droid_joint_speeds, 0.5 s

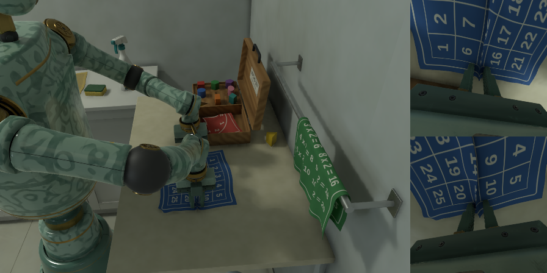R joints 86 16 -118 87 102 -69 2, 441 -74 14, 0 1 -100, 100 3 0, 19. L joints 45 30 -60 95 87 -114 0, 437 158 14, 0 -1 -100, -100 -2 0, 19. Torso joints 399. Base. Camera 437 -788 805, 4 80 -60, 100 -8 -4

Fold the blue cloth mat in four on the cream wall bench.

[0.00, 0.00, 0.00, 0.01, -0.01, 0.00, 0.00, 0.92, 0.01, 0.00, -0.01, 0.00, 0.00, -0.01, 0.01, 0.91, 0.000, 0.000, 0.000, 0.000]
